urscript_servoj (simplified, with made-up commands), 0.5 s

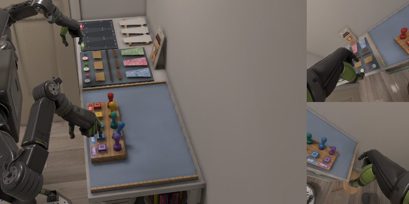R joints 104 69 -68 142 -97 100 -103, 345 -239 1029, 1 0 -100, 99 -13 1, 55, tips 15 -1 124, 15 94 125, 7 44 74, -10 40 66, -22 39 60. L joints 104 101 -70 134 89 -88 41, 318 382 1029, 0 -1 -100, -99 -13 0, 27, tips 15 -18 124, 15 -76 126, 6 -44 74, -10 -40 66, -22 -39 59. Torso joints 334. Base. Camera 368 -1354 2046, 14 77 -62, 98 -17 1
right: servoj([1.8102, 1.2094, -1.1880, 2.4791, -1.6922, 1.7519, -1.8038])
right: rq_move(110)
right: set_thumb([0.015, -0.001, 0.124])
right: set_index([0.015, 0.094, 0.125])
right: set_middle([0.007, 0.044, 0.074])
right: set_ring([-0.010, 0.040, 0.066])
right: set_little([-0.022, 0.039, 0.060])
left: servoj([1.8238, 1.7559, -1.2130, 2.3466, 1.5451, -1.5436, 0.7174])
left: rq_move(184)
left: set_thumb([0.015, -0.018, 0.124])
left: set_index([0.015, -0.076, 0.126])
left: set_middle([0.006, -0.044, 0.074])
left: set_ring([-0.010, -0.040, 0.066])
left: set_little([-0.022, -0.039, 0.059])
set_torso([0.334])
set_base([0.000, 0.000, 0.0000])

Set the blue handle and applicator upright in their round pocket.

right: servoj([1.8805, 0.9179, -1.4103, 2.3145, -1.7303, 1.8311, -1.5420])
right: rq_move(174)
right: set_thumb([0.015, 0.014, 0.124])
right: set_index([0.015, 0.079, 0.125])
right: set_middle([0.007, 0.043, 0.074])
right: set_ring([-0.010, 0.040, 0.067])
left: servoj([1.8230, 1.7571, -1.2143, 2.3469, 1.5443, -1.5416, 0.7169])
left: rq_move(185)
left: set_index([0.015, -0.075, 0.126])
left: set_middle([0.006, -0.044, 0.075])
left: set_ring([-0.010, -0.040, 0.065])
left: set_little([-0.021, -0.039, 0.059])
set_base([0.000, 0.000, 0.0001])
